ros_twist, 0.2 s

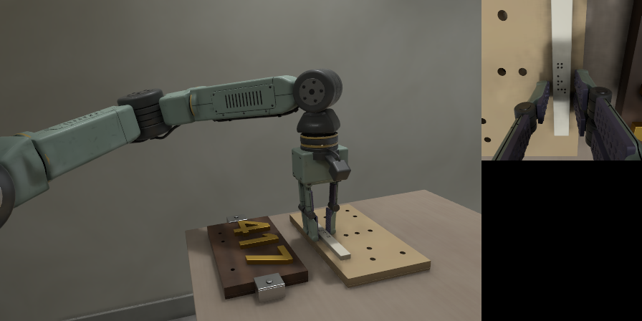R 756 -3 35, 0 0 -100, -99 13 0, 27. Camera 452 -486 320, 30 92 -26, 94 -33 -8

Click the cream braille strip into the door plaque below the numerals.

twist: {linear: {x: 0.000, y: 0.000, z: 0.000}, angular: {x: 0.00, y: 0.00, z: 0.00}}
gripper: {position: 0.000}
